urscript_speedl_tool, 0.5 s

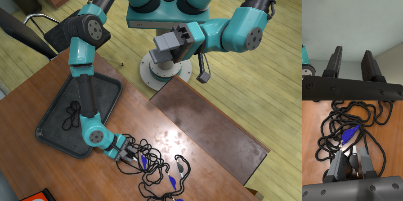R -137 752 19, 60 70 -40, -43 -14 -89, 29. L -2 344 252, -89 -23 -40, 26 -96 -3, 40. Camera 907, -5 94 33, 100 6 0

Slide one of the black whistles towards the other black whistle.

speedl(in_tool([-0.032, -0.006, 0.030, 0.01, 0.00, -0.01]), a=5) # right
rq_move(176) # right
speedl(in_tool([0.000, 0.000, 0.000, 0.00, 0.00, 0.00]), a=5) # left
rq_move(146) # left
